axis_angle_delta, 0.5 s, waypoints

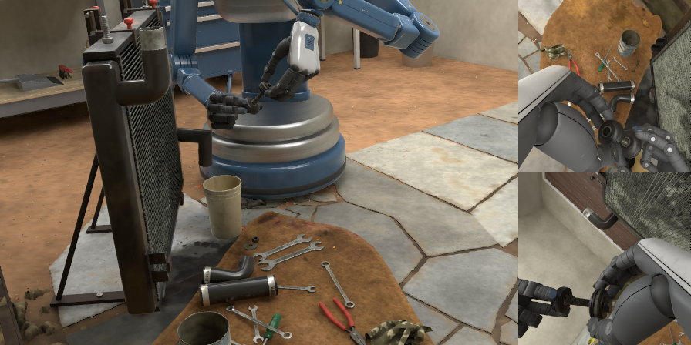R 609 87 486, 46 88 7, 85 -46 26, 43, tips 21 34 176, 34 99 178, 9 99 177, -14 61 79, -31 59 72. L 623 155 552, -11 -68 -73, -72 -45 53, 35, tips 22 -38 176, 33 -95 178, 9 -94 177, -14 -61 79, -31 -60 72. Camera 2071 504 942, -88 -24 -40, -24 97 -6

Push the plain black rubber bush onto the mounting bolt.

right position: 0.0 0.2 0.2; rotation: -0.29 -0.75 0.59 0.2; gripper: 2.9; thumb: 0.6 4.0 -1.3; index: -0.4 -2.1 -0.6; middle: 0.0 -2.0 -0.7; ring: 0.0 0.0 -0.1; little: 0.1 0.0 0.1
left position: 0.0 0.4 0.5; rotation: -0.57 0.67 -0.48 0.2; gripper: 2.1; thumb: 0.3 -2.8 -0.8; index: -0.2 1.3 -0.4; middle: 0.0 1.4 -0.5; ring: 0.0 0.0 0.0; little: 0.1 0.1 0.0
